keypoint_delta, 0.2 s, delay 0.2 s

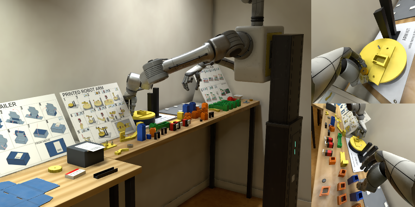R 228 412 2550, 0 100 0, -97 0 -22, 43, tips 14 21 134, 26 80 135, 7 80 135, -11 43 71. L -145 519 2324, -1 100 -1, 37 -1 -93, 24, tips 15 -31 134, 26 -72 135, 6 -72 135, -11 -43 70. Base. Camera 604, 0 20 98, 100 0 0

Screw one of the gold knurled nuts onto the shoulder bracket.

R500500500505500501496500499t500500500i500500500m500501500r500500500 L499499500501501525504500479t501487496i499508498m500507498r500500497 B500500500
